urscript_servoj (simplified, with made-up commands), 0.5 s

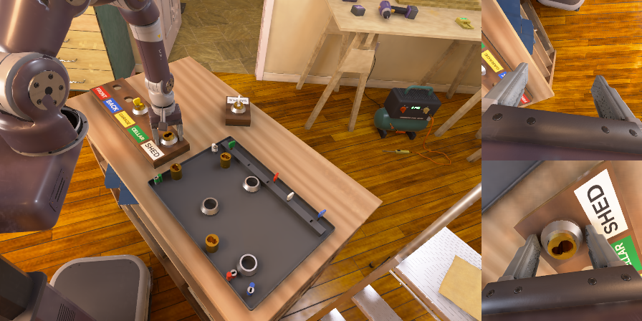R joints 29 45 49 79 1 7 -43, 352 -353 851, 0 0 -100, -21 98 0, 67. L joints -24 11 23 117 0 30 24, 346 59 1100, 0 0 -100, 0 100 0, 94. Torso joints 850. Base. Camera -358 -466 1555, 64 -13 -76, -11 -99 7
right: servoj([0.5133, 0.7864, 0.8531, 1.3871, 0.0160, 0.1151, -0.7451])
right: rq_move(72)
left: servoj([-0.4267, 0.1948, 0.3933, 2.0348, -0.0005, 0.5175, 0.4269])
left: rq_move(0)
set_torso([0.850])
set_base([0.000, 0.000, 0.0000])

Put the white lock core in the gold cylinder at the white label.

right: servoj([0.5376, 0.6251, 0.8403, 1.5015, 0.0121, 0.1748, -0.7828])
right: rq_move(102)
